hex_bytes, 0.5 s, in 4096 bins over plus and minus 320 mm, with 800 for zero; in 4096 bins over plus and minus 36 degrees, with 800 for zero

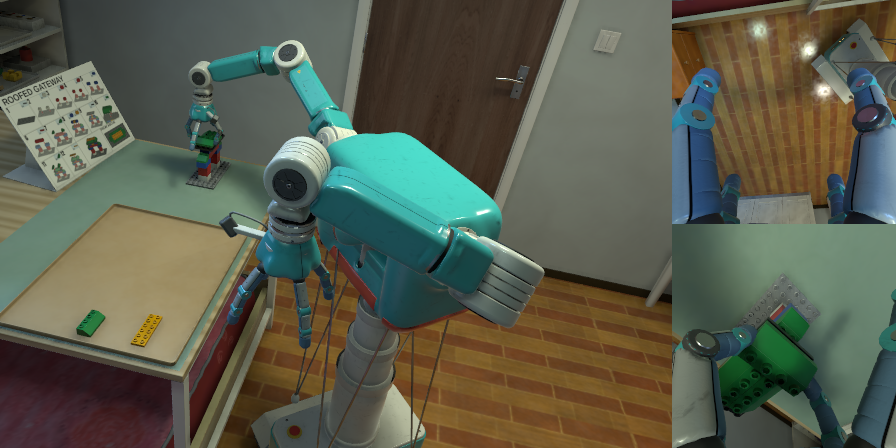R -323 789 1587, 2 100 0, -99 2 16, 57, tips 0 -38 123, 98 0 106, 0 32 122, -98 0 106. L -3 522 565, 0 100 -1, -47 0 88, 126, tips 0 73 123, 73 0 123, 0 -73 123, -73 0 123. Base. Camera 1702, 8 55 83, 99 -14 0

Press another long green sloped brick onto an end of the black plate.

7F9801830800800800AB4800800800800800800800800800800800800800800800800800800000800800800800800800800800800800800800800800800
